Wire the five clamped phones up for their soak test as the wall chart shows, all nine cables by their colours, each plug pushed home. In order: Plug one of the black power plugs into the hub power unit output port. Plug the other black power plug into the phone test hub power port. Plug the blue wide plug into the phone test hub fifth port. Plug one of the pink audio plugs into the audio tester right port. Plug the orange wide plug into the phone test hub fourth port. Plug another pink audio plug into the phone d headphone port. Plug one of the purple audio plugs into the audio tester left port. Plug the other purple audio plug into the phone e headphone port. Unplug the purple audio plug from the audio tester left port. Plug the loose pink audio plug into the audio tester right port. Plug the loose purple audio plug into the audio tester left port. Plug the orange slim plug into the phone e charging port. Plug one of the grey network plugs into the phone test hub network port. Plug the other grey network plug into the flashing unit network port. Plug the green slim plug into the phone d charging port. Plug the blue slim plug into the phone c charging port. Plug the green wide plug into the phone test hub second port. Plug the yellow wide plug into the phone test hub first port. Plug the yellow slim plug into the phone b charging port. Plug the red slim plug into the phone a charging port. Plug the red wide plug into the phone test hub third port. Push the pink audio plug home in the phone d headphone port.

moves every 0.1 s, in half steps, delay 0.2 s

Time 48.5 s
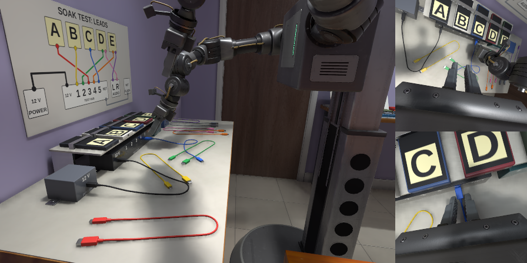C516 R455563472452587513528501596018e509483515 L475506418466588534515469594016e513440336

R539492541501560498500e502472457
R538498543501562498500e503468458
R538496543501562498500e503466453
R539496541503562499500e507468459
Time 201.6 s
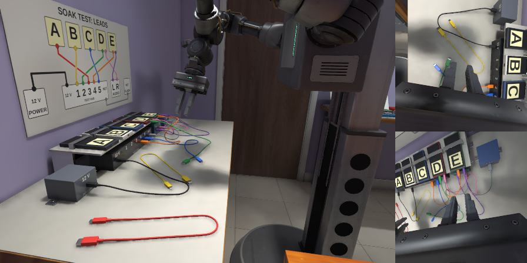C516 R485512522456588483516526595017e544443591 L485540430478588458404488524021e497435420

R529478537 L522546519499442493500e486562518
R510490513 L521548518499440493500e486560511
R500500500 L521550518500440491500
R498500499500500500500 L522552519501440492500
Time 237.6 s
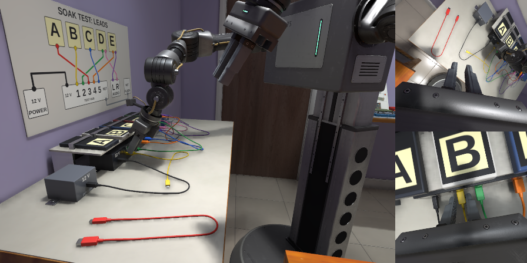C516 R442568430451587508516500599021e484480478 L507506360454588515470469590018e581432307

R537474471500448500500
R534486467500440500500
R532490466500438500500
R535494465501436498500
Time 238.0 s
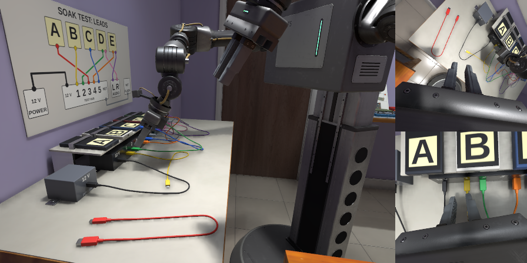C516 R450562424450586494489500599021e482475484 L507506360454587515470469590018e581432307

R535494465499436497500e489482539
R534494467498438499500
R534496467498438499500
R534496467500438500500
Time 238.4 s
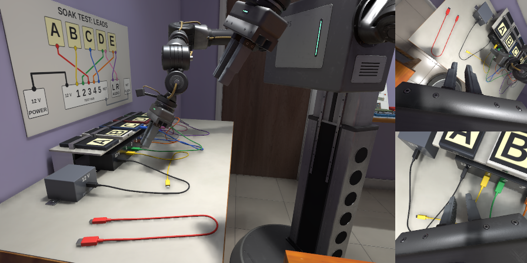C516 R457561417457587474447500585021e480472491 L507506360454588515470469590018e582432307

R536496468500436500500
R536498468500438500500
R538498469498436499500
R538502469498436499500
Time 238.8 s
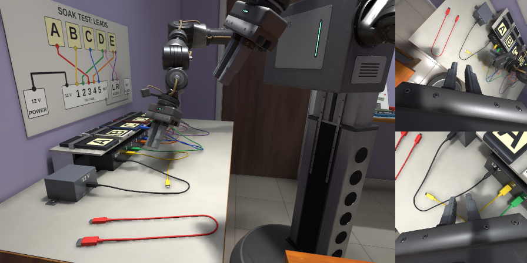C516 R464560411472587459417499555021e479471495 L507506360454588515470469590018e582432307

R536506468500436500500
R535512465500438500500e505498469
R532518466500440500500
R524524471500454500500
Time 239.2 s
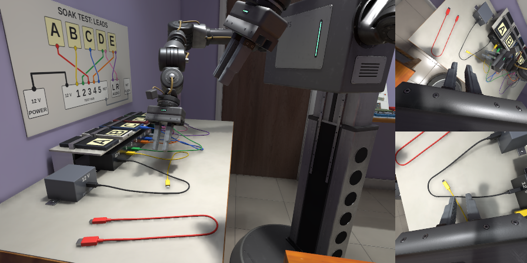C516 R471561404492587451401500515021e479471493 L507506360454588515470469590018e581432307

R514530478500472500500
R506520487500488500500
hold
hold
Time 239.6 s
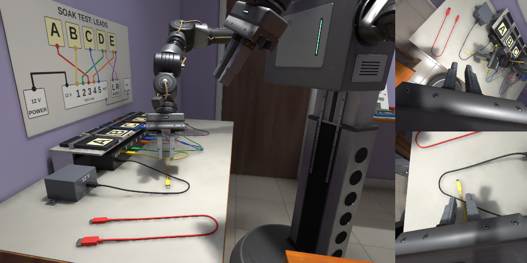C516 R476566399506587451401500487021e481474487 L507506360454588515470469590018e581432307

hold
R501512487
R503526477498500499500
R507538470
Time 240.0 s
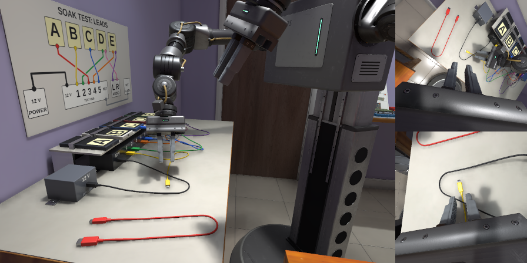C516 R476567398507587451401500486021e481474486 L507506360454588515470469590018e581432307

R507540470
R504534476
R503528484500500500500
R500520489
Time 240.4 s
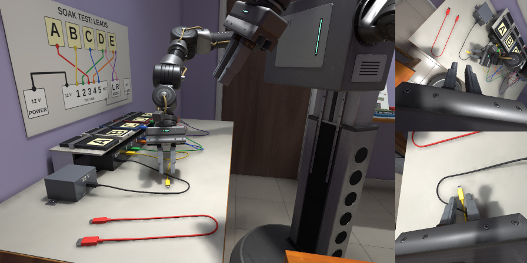C516 R477575392507586450401500486021e484481480 L507506360454588515470469590018e581432307

R501516492
hold
R501502498
hold
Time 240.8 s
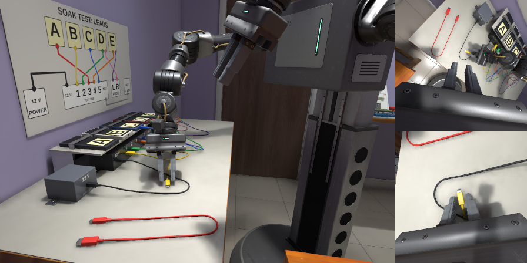C516 R477577390507586450401500486021e485484477 L507506360454588515470469590018e581432307

hold
R500500500500500500479
hold
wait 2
R502494501
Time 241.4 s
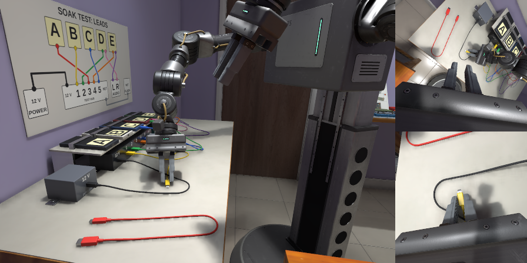C516 R477577390507586450401500486011e485484477 L507506360454588515470469590018e581432307

R502484501
R499466502500504500500
R497450503500512500500
R494436504500528500500
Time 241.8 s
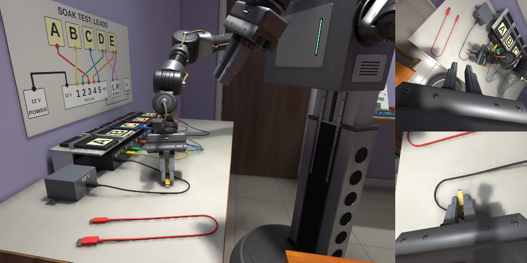C516 R477576390507586450401500486011e484481478 L507506360454588515470469590018e581432307

R491428505500544500500
R487428510500556500500
R481432518500562500500
R476444529500562500500
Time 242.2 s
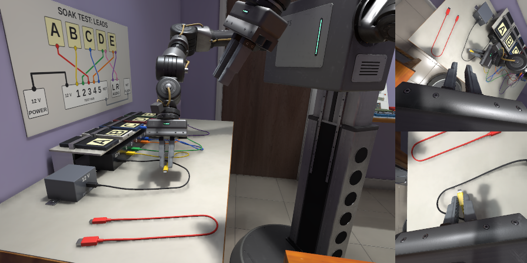C516 R475561392493586450401500514011e482473482 L507506360454588515470469590018e581432307

R469458541500562500500e496466509
R464472552500560500500
R462484555503560499500
R461490557503562499500
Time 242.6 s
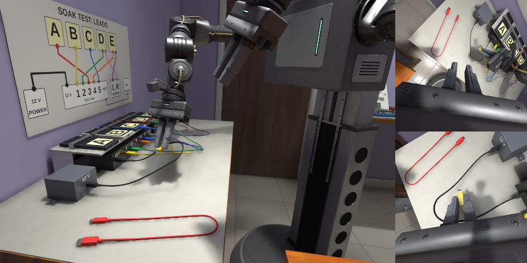C516 R471553398475586456413500549011e481467485 L507506360454588515470469590018e581432307

R463498560502562501500
R462500562500562500500
R463502560500562500500
R462502562500562500500
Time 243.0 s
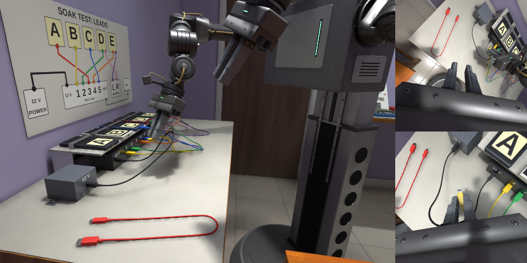C516 R463551409460586470440500580011e481466486 L507506360454588515470469590018e581432307

R464502563502562501500e506496481
R462502566502562501500e508482477
R462506566500562500500e509474475
R464512563500554500500e507482479
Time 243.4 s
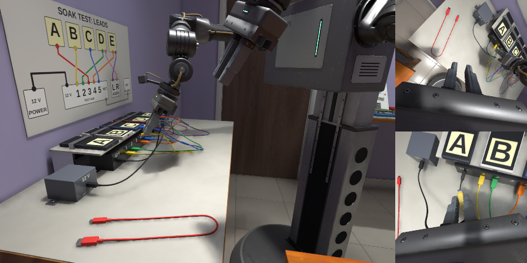C516 R455551422451586489479500598011e482465483 L507506360454588515470469590018e581432307

R469520550501544498500e505500483
R474524534501528498500
R482524516
R490520507
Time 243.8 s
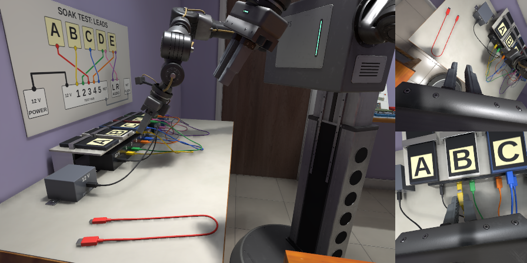C516 R448554433451587507514500599011e483464480 L507506360454588515470469590018e581432307

hold
R500502500499500502500
hold
hold
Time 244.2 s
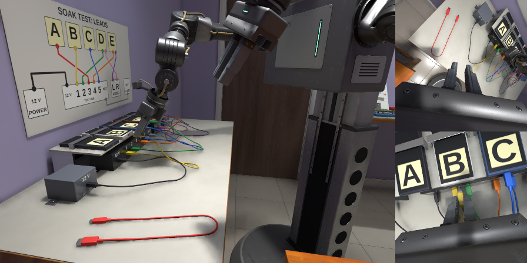C516 R446557435451587508517500599011e483466480 L507506360454588515470469590018e581432307

R496498500
R491500500501500498500
R488500503
R486500502
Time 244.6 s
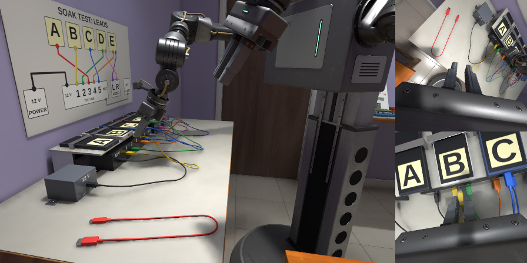C516 R446557435450586508517500599011e483466480 L507506360454588515470469590018e581432307

R485498504
R483498503
R485500504
R483500503
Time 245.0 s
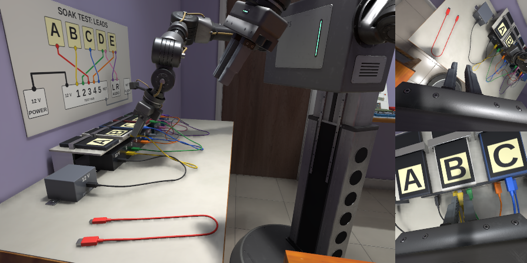C516 R443557435451587509517500599011e482466481 L507506360454588515470469590018e581432307

R479500504
R476500505
R481500504
hold
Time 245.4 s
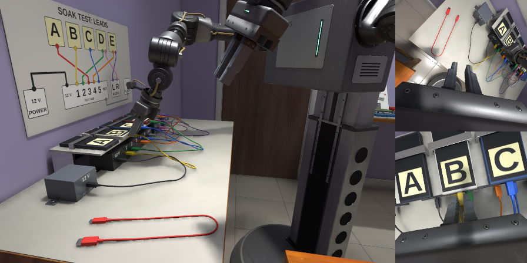C516 R441557435453588509517499599011e482467481 L508506360454587515470469590018e581432307

hold
R490500502
R497500501500500504510
R500500500500500504506
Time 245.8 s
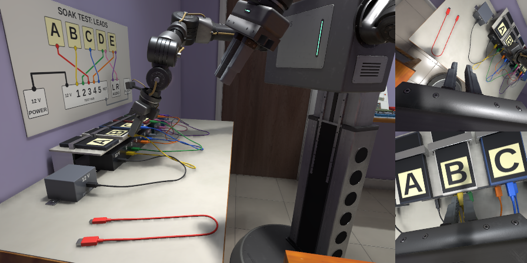C516 R441557435453588509517499599011e482467481 L508506360454587515470469590018e582432307

hold
hold
R502498501
R509488500
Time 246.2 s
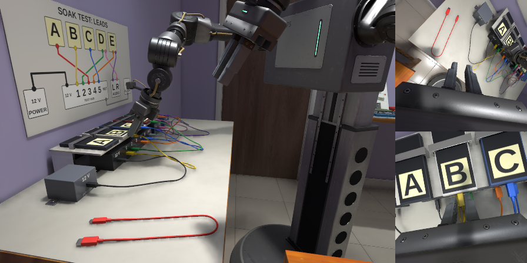C516 R441557435451587509517500599017e482467481 L507506360454588515470469590018e581432307

R514474498
R521454496498498499500
R526434496496496498500e502438510
R524416500494490499500e503414528
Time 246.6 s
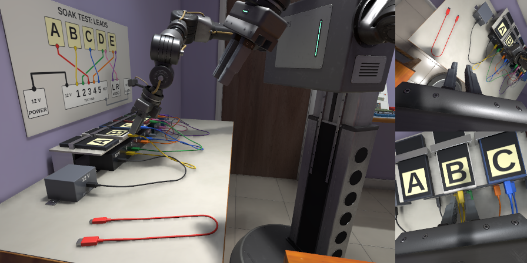C516 R444552435451587508517500599017e482463482 L507506360454588515470469590018e581432307

R523404508490484498500e500412555
R529408528486478496500e495424596
R536416551484474493500
R543430565482472492500
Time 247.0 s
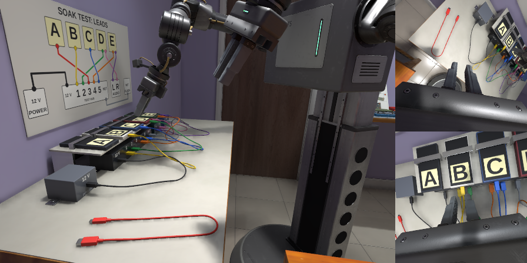C516 R449535436452587497506507600017e482447492 L507506360454587515470469590018e581432307

R547434571482470492500
R549438572483470490500
R551438573484470491500
R551440573485472489500
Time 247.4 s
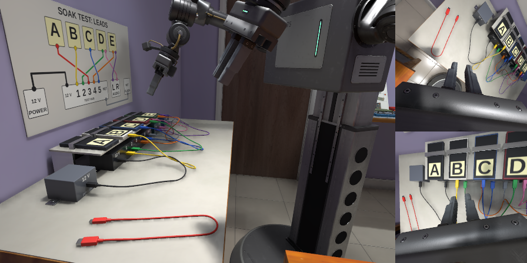C516 R458521450459588478487519597017e483439522 L507506360454588515470469590018e581432307

R550440575487474490500
R544444570489480491500
R538452558492486494500
R524472535495492496500
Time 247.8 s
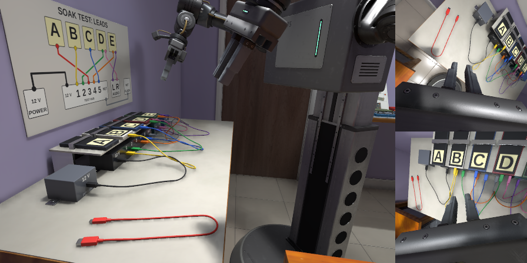C516 R468509465469588463472529592017e492438550 L507506360454588515470469590018e581432307

hold
hold
hold
hold
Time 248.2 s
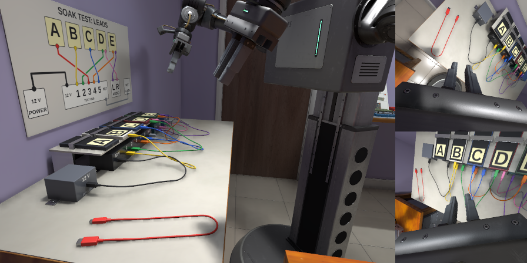C516 R471505469472587460470531590017e496438557 L507506360454588515470469590018e581432307

B500500495
B500500482
R499500502 L499500502 B500500463
B500500448
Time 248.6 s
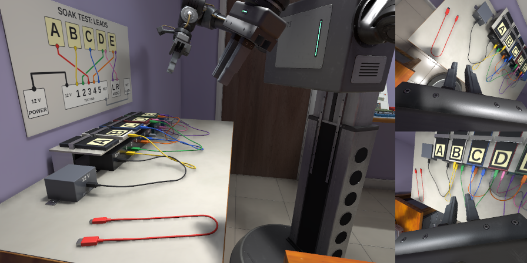C516 R471505471471587461472531591017e497438559 L506506362454587516472469591018e578432307

R499502508 L497498507 B500500441
B500500443
B500500452
L502500496 B500500469
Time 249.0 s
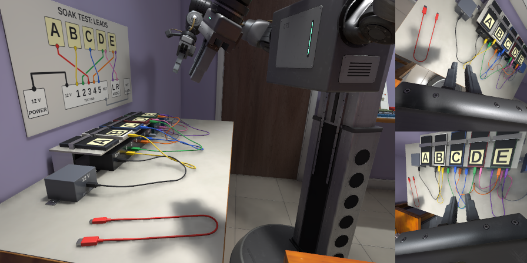C516 R476506498464587467489531594017e516439576 L490506384458588524489469594018e554432315

R501498494 B500500487
R499498493 L501502492
hold
hold
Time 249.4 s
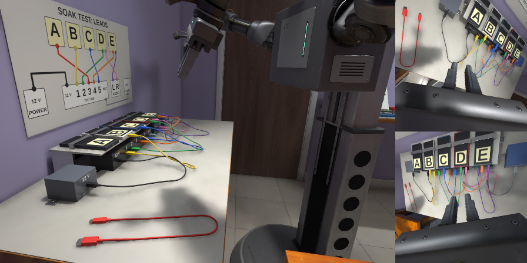C516 R478506502463587468492531595017e524439582 L487506388459588525493469595018e546432318

hold
L498504499500500500504
L487524485497500501500
L473548466495498502500
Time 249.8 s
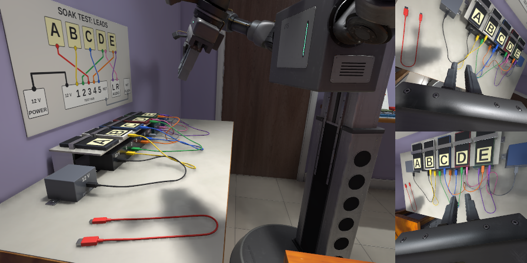C516 R478506502463587468492531595017e523438581 L487506387459588525493469595018e547432318

L461570454490498502500
L454580447488498503500
L452584446487498505500e476546500
L453584444485498504500e478544499
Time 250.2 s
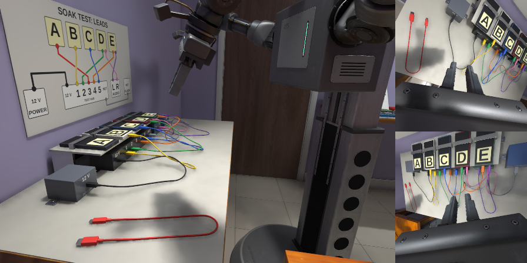C516 R478505502463587468492531595017e523438581 L481518379458588520492474596022e543440317

L453584442484498506500e476544505
L453584442482498505500
L451584443482496505500
L450584445482496505500
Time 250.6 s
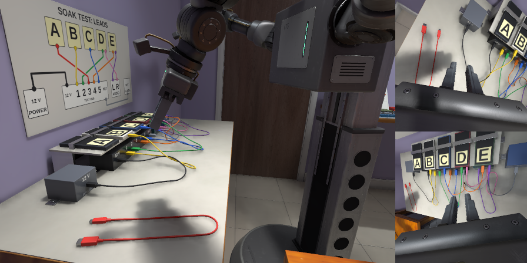C516 R478506502463587468492531595017e523439581 L471535368455589510491485598022e538449317

L452584446484498506500e478566506
L453584448486498507500e480568506
L452582455487498505500
L454578465489498504500
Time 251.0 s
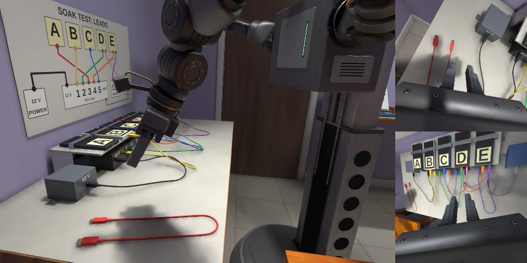C516 R478505502463587468492531595017e523439581 L460554356451587498490496599022e533461319

L463560479
L475540491
L487520499499500502500
hold
